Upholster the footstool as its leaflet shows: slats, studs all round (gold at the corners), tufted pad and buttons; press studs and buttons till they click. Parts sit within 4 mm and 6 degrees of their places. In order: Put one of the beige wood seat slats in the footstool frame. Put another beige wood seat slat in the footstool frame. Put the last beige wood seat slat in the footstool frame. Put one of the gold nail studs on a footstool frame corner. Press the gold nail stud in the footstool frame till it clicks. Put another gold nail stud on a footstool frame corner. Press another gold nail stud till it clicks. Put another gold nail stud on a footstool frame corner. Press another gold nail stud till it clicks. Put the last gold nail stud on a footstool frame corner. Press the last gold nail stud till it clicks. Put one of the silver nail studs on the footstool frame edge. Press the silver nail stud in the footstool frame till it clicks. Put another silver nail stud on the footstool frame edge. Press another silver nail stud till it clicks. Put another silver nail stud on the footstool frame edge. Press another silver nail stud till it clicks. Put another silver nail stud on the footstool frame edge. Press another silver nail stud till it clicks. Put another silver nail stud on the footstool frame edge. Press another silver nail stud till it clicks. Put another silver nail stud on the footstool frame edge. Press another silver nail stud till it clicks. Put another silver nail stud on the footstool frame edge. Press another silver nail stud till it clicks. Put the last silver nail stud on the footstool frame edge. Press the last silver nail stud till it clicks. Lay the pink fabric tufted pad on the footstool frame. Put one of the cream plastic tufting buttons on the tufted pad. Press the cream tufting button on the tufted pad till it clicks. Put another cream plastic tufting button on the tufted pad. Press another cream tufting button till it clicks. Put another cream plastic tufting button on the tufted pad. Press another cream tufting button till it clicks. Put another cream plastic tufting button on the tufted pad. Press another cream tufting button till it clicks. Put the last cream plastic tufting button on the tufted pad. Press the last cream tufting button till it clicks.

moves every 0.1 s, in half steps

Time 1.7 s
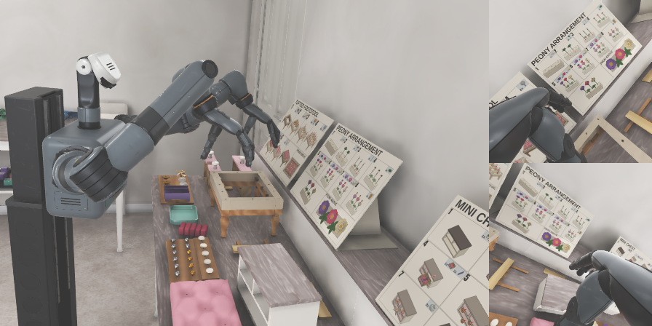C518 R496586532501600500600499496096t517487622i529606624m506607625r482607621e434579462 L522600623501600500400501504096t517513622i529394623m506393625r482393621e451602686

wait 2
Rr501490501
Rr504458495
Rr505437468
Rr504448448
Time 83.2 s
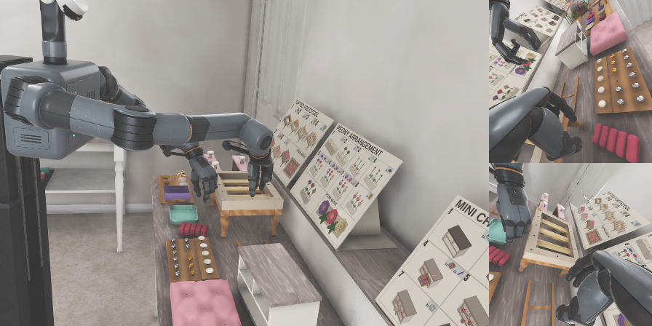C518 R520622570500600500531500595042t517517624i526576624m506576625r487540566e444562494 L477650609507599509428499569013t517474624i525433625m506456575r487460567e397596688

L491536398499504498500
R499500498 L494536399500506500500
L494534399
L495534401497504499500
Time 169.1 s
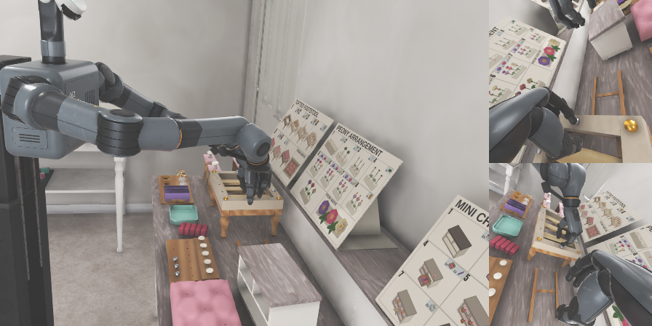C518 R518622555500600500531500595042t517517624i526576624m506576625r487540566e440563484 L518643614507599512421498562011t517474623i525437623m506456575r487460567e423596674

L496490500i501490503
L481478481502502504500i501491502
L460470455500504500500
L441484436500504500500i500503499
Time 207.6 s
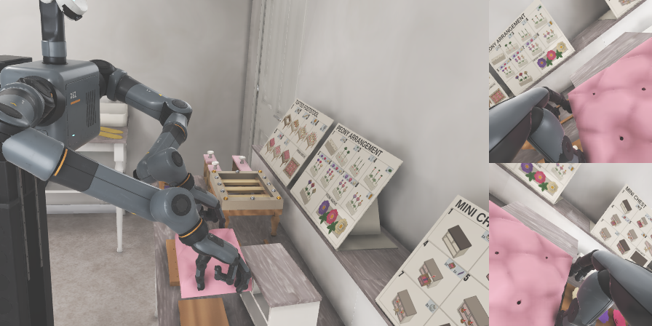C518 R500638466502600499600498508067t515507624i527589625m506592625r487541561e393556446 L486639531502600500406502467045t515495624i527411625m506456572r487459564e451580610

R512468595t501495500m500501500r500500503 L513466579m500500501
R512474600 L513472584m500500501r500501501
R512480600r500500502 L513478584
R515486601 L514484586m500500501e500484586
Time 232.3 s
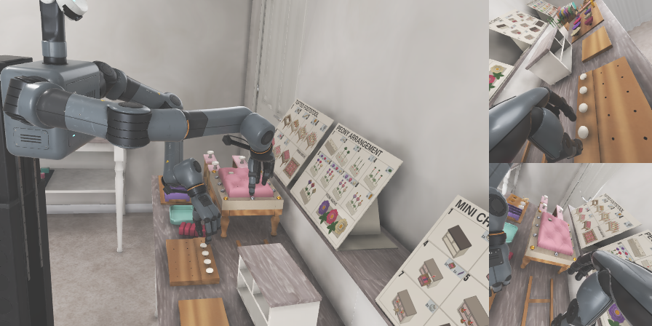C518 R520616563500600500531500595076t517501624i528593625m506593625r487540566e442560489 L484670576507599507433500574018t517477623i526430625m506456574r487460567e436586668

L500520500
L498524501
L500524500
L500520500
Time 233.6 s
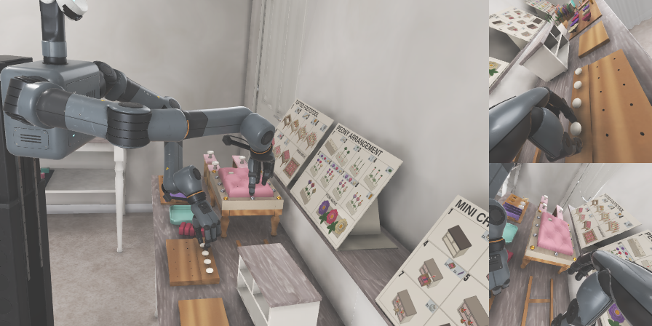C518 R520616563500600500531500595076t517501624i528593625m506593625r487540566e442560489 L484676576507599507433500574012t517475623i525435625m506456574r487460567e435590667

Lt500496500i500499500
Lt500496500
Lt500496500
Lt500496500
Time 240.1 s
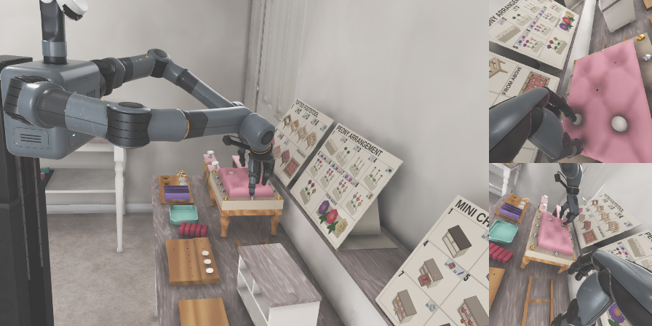C518 R520616563500600500531500595076t517501624i528593625m506593625r487540566e442559489 L517637666499599514421490560017t517477624i525432625m506456574r487459566e421548688

L496528502
Li500497501
Li500495502
L494526506
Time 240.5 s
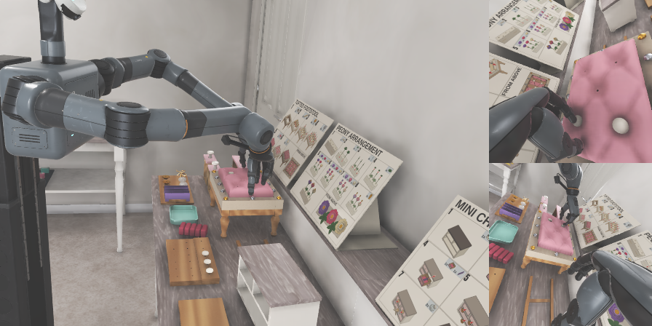C518 R520616562500600501531499595076t517501624i528593625m506593625r487540566e442559489 L518637665500599514420491560015t517477624i525435624m506456575r487459567e422549688

Li501492502
L493524508i501491502
L493510508i501490502
L494492501
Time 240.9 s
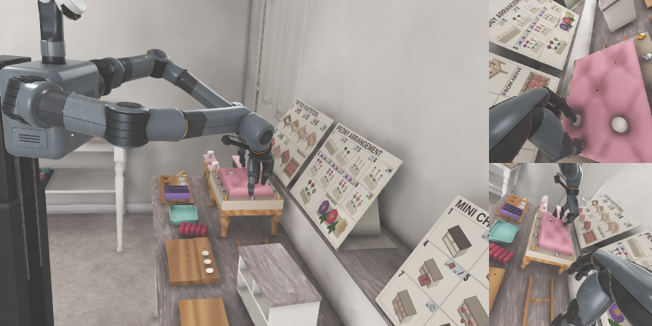C518 R520616562500600501531499595076t517501624i528593625m506593625r487540566e442560489 L517637666499599514420491560017t517477624i525432625m506456575r487459567e421549688

L491472475501502502500i501492502
L486456448500504500500i500497501
L475460423499504498500i500504499
L468474406499504498500i500506499
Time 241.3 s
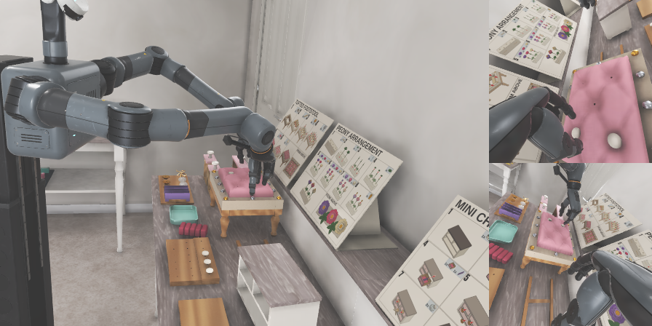C518 R521616563500600500531500595076t517501624i528593625m506593625r487540566e443560489 L515631659499599515421490561020t517477624i526425626m506456575r487459567e418545689

L469480399497504499500e501488497
L471484402497504499500e506490494
L471488402497506499500e507498496
L468494401497506499500e516504492
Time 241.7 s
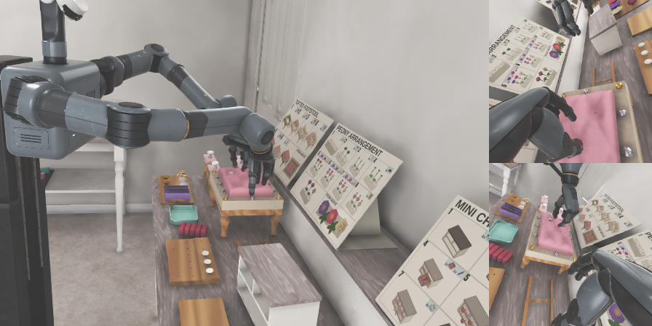C518 R521616563500600500531500595076t517501624i528593625m506593625r487540566e442559489 L508627635501599513424492564017t517477624i526430625m506456575r487459567e419544688

L467502400497506499500
L467510400496506497500
L469524403
L471536407497504499500
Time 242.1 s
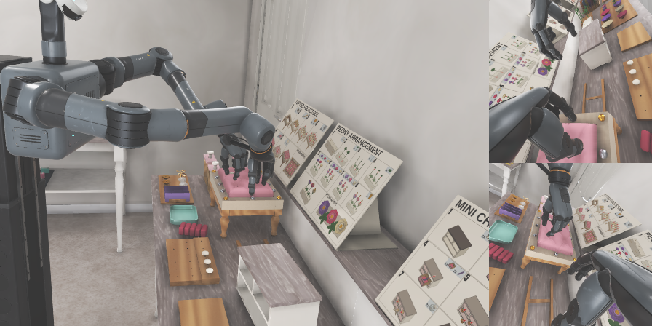C518 R520616563500600500531500595076t517501624i528593625m506593625r487540566e442560489 L501629613503599512426494567017t517477624i526430625m506456575r487459567e425547685

L474550412497506499500
L474558417496506497500
Re501500502 L473564419498506496500e540556468
L475564423498504496500e538558462
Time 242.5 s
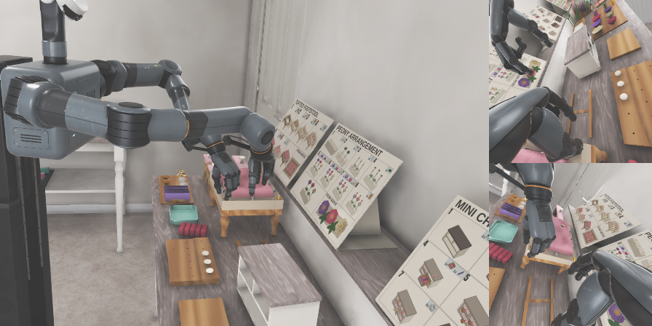C518 R520616563500600500531500595076t517501624i528593625m506593625r487540566e442560489 L496641595504599510429496570017t517477624i526430625m506456575r487459567e434558679

L475566423496504497500
L475568423496506497500
L475566423
L476566425499504498500
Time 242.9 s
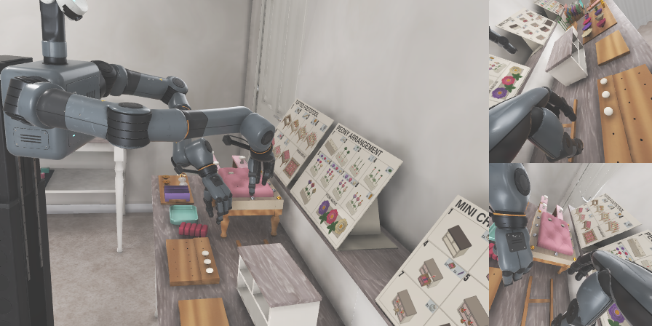C518 R520616563500600500531500595076t517501624i528593625m506593625r487540566e442560489 L491655578506599508431498572017t517477624i526430625m506456575r487459567e440573669

L477562426496506497500
L480556436
L485548458e504542464
L492536481499502498500
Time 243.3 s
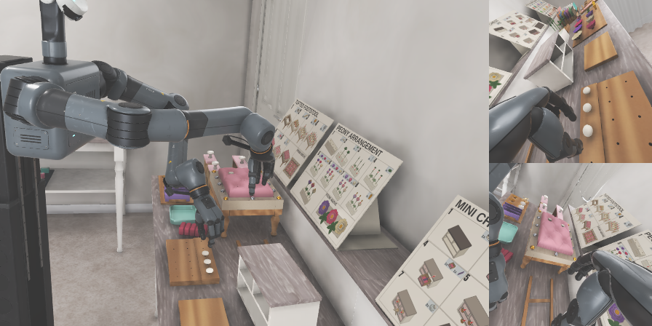C518 R520616563500600500531500595076t517501624i528593625m506593625r487540566e442560489 L487668565507600507433499574017t517477624i526430625m506456575r487459567e442585659

L497520495
hold
hold
hold
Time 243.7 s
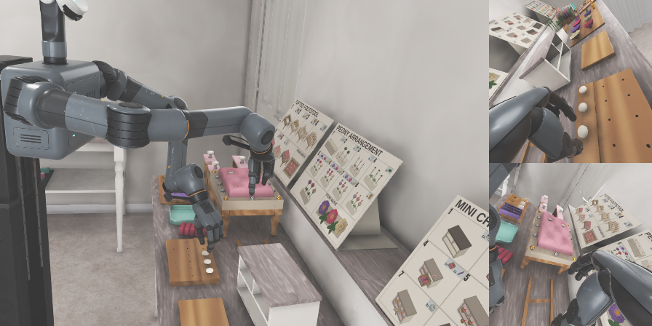C518 R520616563500600500531500595076t517501624i528593625m506593625r487540566e442560489 L486670564508599507433500575017t517477624i526430625m506456575r487459567e442587658

L500508500
L499518498
L499524498
L500524500
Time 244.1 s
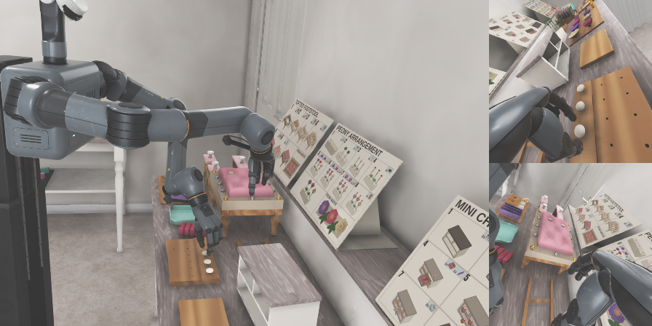C518 R520616563500600500531500595076t517501624i528593625m506593625r487540566e442560489 L486674564508599507433500575017t517477624i526430625m506456575r487459567e441589657

L500518500
L500510500
L500504500
hold
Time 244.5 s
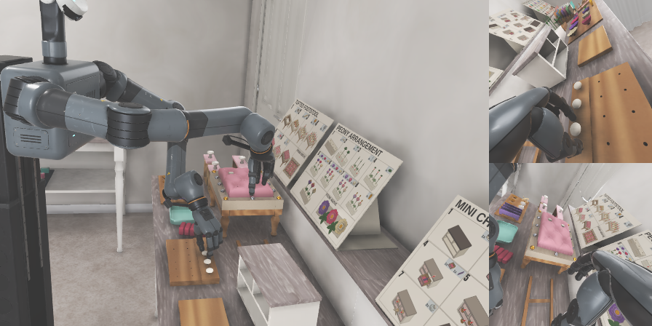C518 R520616563500600500531500595076t517501624i528593625m506593625r487540566e442560489 L486676564508599507433500575017t517477624i526430625m506456575r487459567e441591657

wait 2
Lt500495500i499506500
hold
Lt500495500i499507500
Lt500496500i499507500
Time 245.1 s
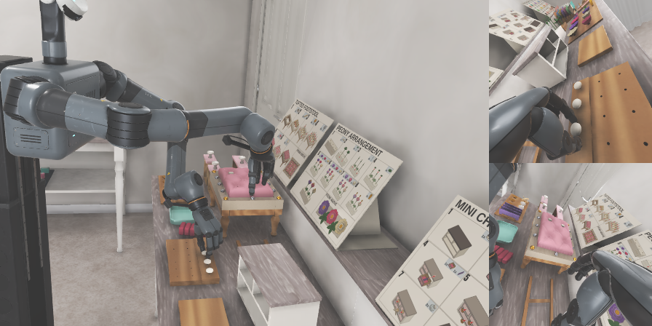C518 R520616563500600500531500595076t517501624i528593625m506593625r487540566e442560489 L486676564508599507433500575010t517472624i525436625m506456575r487459567e441591657

Lt500496500i500505500
Lt500499500i500504499
Lt500495498i499507497m500500499r500500499
Lt501491497i499511496m500500497r500500497
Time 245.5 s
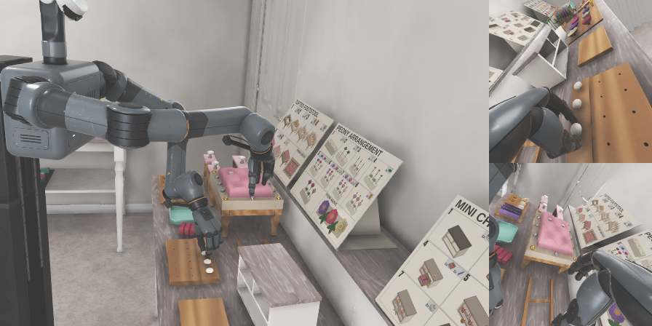C518 R520616563500600500531500595076t517501624i528593625m506593625r487540566e442560489 L486676564508599507433500575008t517472624i525438626m506456574r487459566e441591657

Lt501489497i499512496
Lm500500497r500500497
L500490500m500500497r500500497
L500474500t503491498m500500497
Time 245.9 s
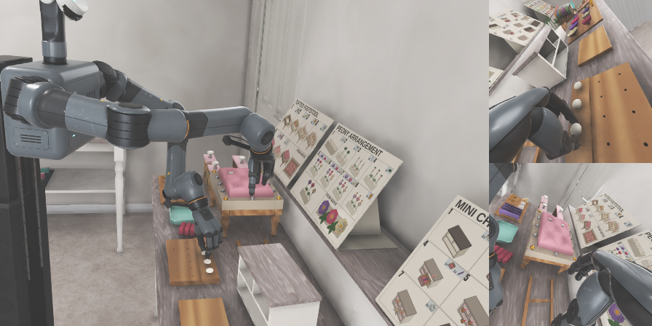C518 R520616563500600500531500595076t517501624i528593625m506593625r487540566e442560489 L486676564508599507433500575006t516470623i525438625m506456571r487459563e441591657

L502452508m500500497r500500497
L507436521500498500500
L514428540500496500500m500500497r500500497e503440539
L521426557500496500500
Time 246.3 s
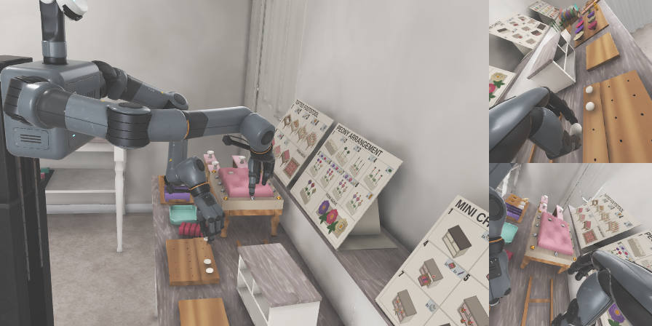C518 R520616563500600500531500595076t517501624i528593625m506593625r487540566e442560489 L488663568508599507432501574007t516471623i525439625m506456567r487459559e442582663

L525426568501496502500
L526424575501494502500t502490497m500499498r500499498
L525424573500494500500
L527424572500494500500
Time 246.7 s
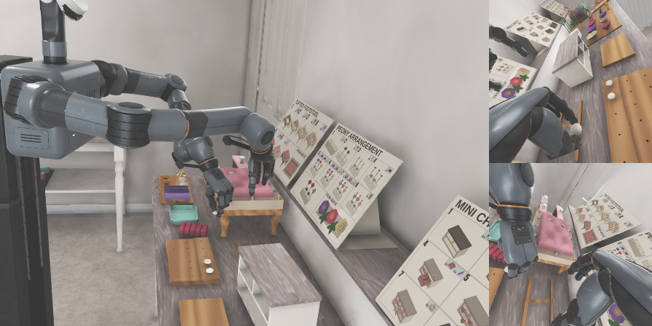C518 R520616563500600500531500595076t517501624i528593625m506593625r487540566e442560489 L493649582508599507430500571007t516471623i525439625m506456565r487459557e437567675

L528428574501494502500
L529432580501494502500e463428538
L531442585500494500500e460434532
L533452591500494500500
